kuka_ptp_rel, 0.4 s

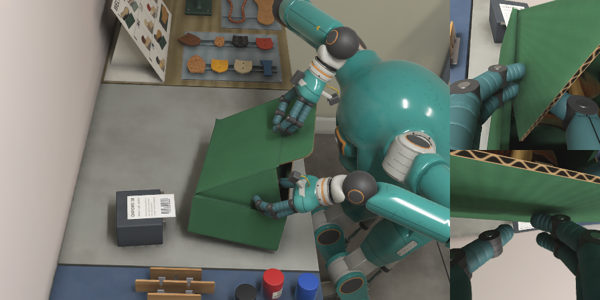R joints 164 22 -70 79 96 -99 9, 421 170 282, 54 9 -84, 5 99 14, 20, tips 0 -20 145, 12 14 145, -12 19 147. L joints 139 130 -92 136 -78 36 -66, 485 290 169, 75 -46 -48, -39 -89 24, 0, tips 0 5 145, 12 -7 146, -12 -13 148. Torso joints 324. Base. Camera 833 1270 1231, -19 -72 -67, -98 21 5

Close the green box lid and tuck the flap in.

R: PTP_REL {A1 2.21, A2 -0.19, A3 -0.06, A4 -3.90, A5 1.43, A6 -0.90, A7 -2.95}
R: GRIP(30.5)
R: SET_index({index_x 0.0, index_y 4.3, index_z 0.1})
L: PTP_REL {A1 0.04, A2 0.06, A3 0.10, A4 0.09, A5 -0.02, A6 0.08, A7 0.09}
L: GRIP(0.5)
